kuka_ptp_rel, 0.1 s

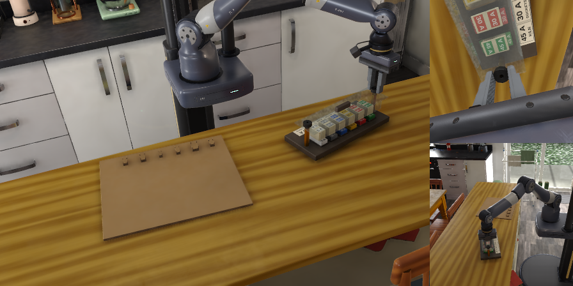R joints -46 60 44 0 75 120, 490 449 111, 1 0 -100, -96 -28 -1, 23. Torso joints 548. Base. Camera 1523 -341 823, -79 20 -58, 30 95 -9

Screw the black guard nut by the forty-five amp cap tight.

PTP_REL {A1 0.10, A2 -0.02, A3 0.04, A4 0.22, A5 -0.13, A6 11.20}
GRIP(0.0)
